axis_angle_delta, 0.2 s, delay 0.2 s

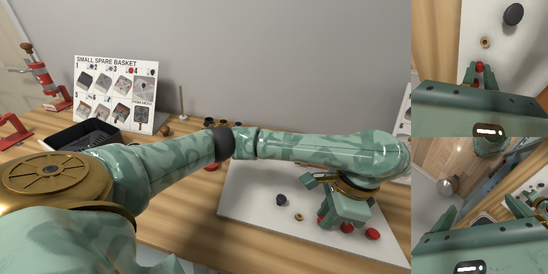R 347 -222 349, 0 0 -100, 0 100 0, 110. L 505 58 34, -1 0 -100, 83 56 -1, 19. Base. Head 52 37. Camera 144 68 449, 49 62 -61, 78 -62 0

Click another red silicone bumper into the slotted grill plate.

right position: 0.0 0.0 0.0
left position: -0.8 1.6 3.2; rotation: -0.08 0.14 0.99 0.6; gripper: 0.0
